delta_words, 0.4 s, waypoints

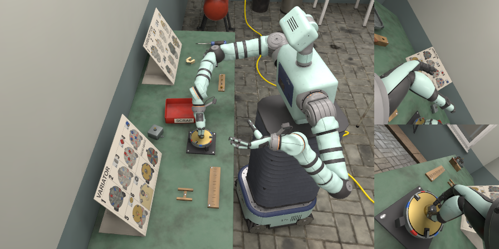R 35 1220 1089, 0 100 0, -2 0 -100, 10, tips 13 24 105, 13 56 105, 6 36 62. L 172 944 855, -69 -15 71, 72 -26 65, 81, tips 13 10 103, 18 -89 104, 3 -89 105. Base. Camera 1290, -2 73 69, 100 3 0

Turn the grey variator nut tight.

R cw 1 close 10t501516495i502483495m500500499 L up 1 tipaway 0 B500499500
